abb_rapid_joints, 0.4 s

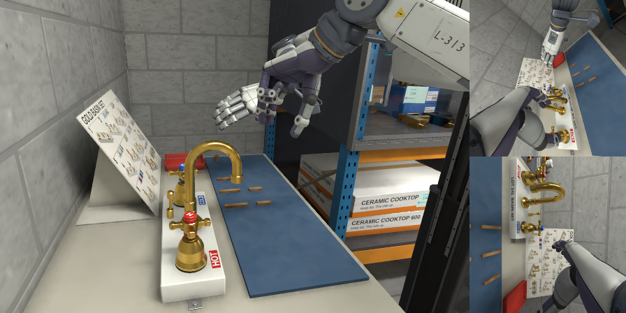R joints 56 51 -87 130 2 -85 35, 496 -209 212, 42 -56 -71, 82 57 3, 96, tips 15 -30 113, 21 123 113, 4 124 114, -13 124 110, -29 118 91. L joints 43 41 -41 122 60 -75 -15, 494 104 290, 26 4 -96, -35 94 -6, 61, tips 15 -9 124, 23 -84 126, 6 -85 125, -10 -40 66, -21 -39 59. Torso joints 899. Base. Camera 680 586 416, -20 -92 -35, -98 21 2
T_ROB_R: MoveAbsJ [56.3,51.3,-87.3,130.1,1.9,-84.9,34.6], vmax, fine, tool0;
T_ROB_R: g_MoveTo 96.0;
T_ROB_R: Set_thumb [15.4,-29.5,112.7];
T_ROB_R: Set_index [21.0,122.8,112.8];
T_ROB_R: Set_middle [4.2,123.8,114.2];
T_ROB_R: Set_ring [-12.7,123.5,110.5];
T_ROB_R: Set_little [-28.7,118.3,91.2];
T_ROB_L: MoveAbsJ [42.6,41.2,-40.7,122.3,60.4,-75.3,-15.0], vmax, fine, tool0;
T_ROB_L: g_MoveTo 60.7;
T_ROB_L: Set_thumb [15.0,-8.7,123.9];
T_ROB_L: Set_index [23.1,-84.2,125.6];
T_ROB_L: Set_middle [6.3,-84.7,125.2];
T_ROB_L: Set_ring [-9.8,-40.1,65.7];
T_ROB_L: Set_little [-21.5,-38.9,59.3];
Set_torso [898.8];
Set_base [0.0,0.0,0.0];

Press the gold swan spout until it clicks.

T_ROB_R: MoveAbsJ [56.3,51.3,-87.3,130.0,1.9,-84.8,34.6], vmax, fine, tool0;
T_ROB_R: Set_thumb [14.7,-29.5,112.5];
T_ROB_R: Set_index [20.9,123.5,112.3];
T_ROB_R: Set_middle [4.3,123.9,113.3];
T_ROB_R: Set_ring [-12.7,123.4,110.8];
T_ROB_R: Set_little [-29.4,119.6,90.5];
T_ROB_L: MoveAbsJ [31.6,53.0,-33.6,132.5,59.2,-72.1,-2.9], vmax, fine, tool0;
T_ROB_L: g_MoveTo 60.9;
T_ROB_L: Set_thumb [15.1,-8.8,124.0];
T_ROB_L: Set_index [23.2,-84.2,125.6];
T_ROB_L: Set_middle [6.3,-84.9,125.3];
T_ROB_L: Set_ring [-9.8,-40.0,65.7];
T_ROB_L: Set_little [-21.3,-39.0,59.4];
